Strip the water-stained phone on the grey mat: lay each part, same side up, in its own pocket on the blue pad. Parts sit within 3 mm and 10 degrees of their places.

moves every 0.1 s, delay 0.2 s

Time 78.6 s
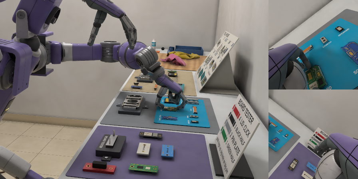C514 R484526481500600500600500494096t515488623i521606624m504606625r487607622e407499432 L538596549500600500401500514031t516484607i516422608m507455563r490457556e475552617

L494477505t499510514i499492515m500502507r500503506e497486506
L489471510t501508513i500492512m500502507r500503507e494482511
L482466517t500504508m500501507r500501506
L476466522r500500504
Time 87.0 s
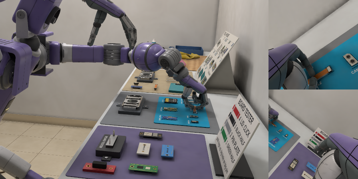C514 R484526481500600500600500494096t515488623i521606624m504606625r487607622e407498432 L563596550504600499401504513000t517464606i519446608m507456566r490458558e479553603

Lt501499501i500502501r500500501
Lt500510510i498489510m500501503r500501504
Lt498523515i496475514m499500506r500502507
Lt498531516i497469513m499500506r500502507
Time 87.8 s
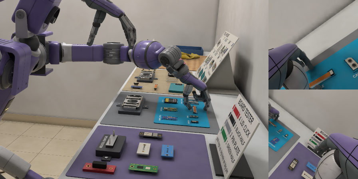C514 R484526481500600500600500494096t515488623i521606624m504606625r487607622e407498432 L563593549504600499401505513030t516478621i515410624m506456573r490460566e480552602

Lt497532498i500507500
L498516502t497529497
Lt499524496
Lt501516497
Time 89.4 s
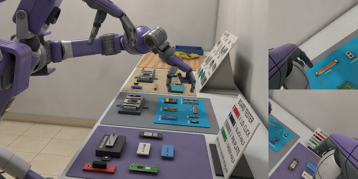C514 R484526481500600500600500494096t515488623i521606624m504606625r487607622e407499432 L544574559504600500401504513047t514496623i515411625m506456574r490460566e472544621

L457478523500500502500
L456480522
L457481522
L457481522500501502500
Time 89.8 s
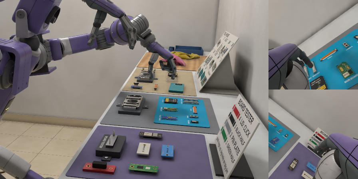C514 R484526481500600500600500494096t515488623i521606624m504606625r487607622e407498431 L525565569502600500401502512047t515496623i515411625m506456574r490460566e462540634

L461483520
L466486517e479495517
L474490513501500502500e483494513
L481493510
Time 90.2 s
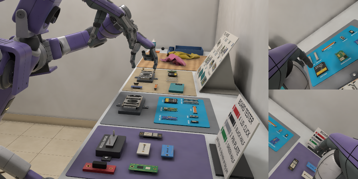C514 R484526481500600500600500494096t515488623i521606624m504606625r487607622e407499432 L509558577502600500401502513047t515496623i515411625m506456574r490460566e452538644

L489495506
L495499502
hold
hold
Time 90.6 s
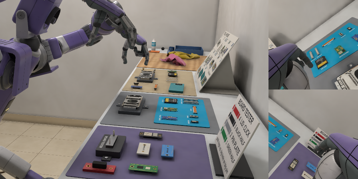C514 R484526481500600500600500494096t515488623i521606624m504606625r487607622e407499432 L503556580500600500401500513047t515496623i515411625m506456574r490460566e449537646

hold
hold
hold
hold
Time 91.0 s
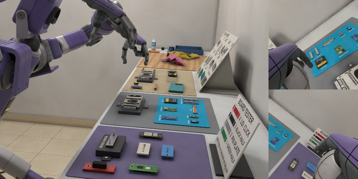C514 R484526481500600500600500494096t515488623i521606624m504606625r487607622e407499432 L503556580500600500401500513047t515496623i515411625m506456574r490460566e449537646

hold
hold
hold
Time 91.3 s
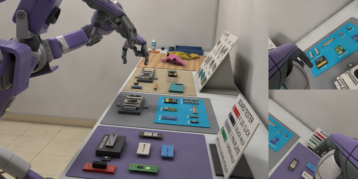C514 R484526481500600500600500494096t515488623i521606624m504606625r487607622e407499432 L503556580500600500401500513047t515496623i515411625m506456574r490460566e449537646

hold
hold
hold
hold
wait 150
done
